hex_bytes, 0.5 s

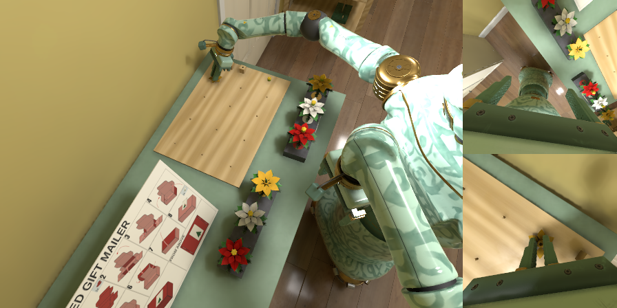R -104 923 830, -35 93 -14, -36 0 93, 14. L 203 625 210, 0 100 0, -24 0 97, 110. Base. Camera 1696, -3 89 45, 100 4 0

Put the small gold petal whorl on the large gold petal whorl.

8C75FD5B2807804800E7B800800800800800800000800800800
